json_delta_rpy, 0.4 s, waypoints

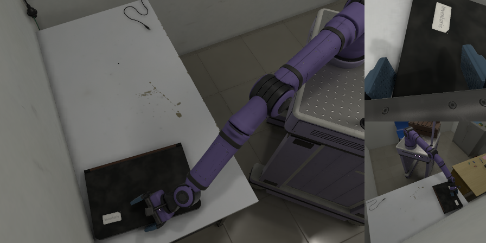R 727 772 46, 68 52 -51, 72 -57 38, 94. Camera 507 912 1138, 18 -43 -88, -93 -37 -1

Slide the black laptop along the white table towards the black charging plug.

{"arm": {"position": {"x": 52.2, "y": -58.3, "z": 0.6}, "rotation": {"roll": -1.1, "pitch": -1.2, "yaw": -2.2}}}
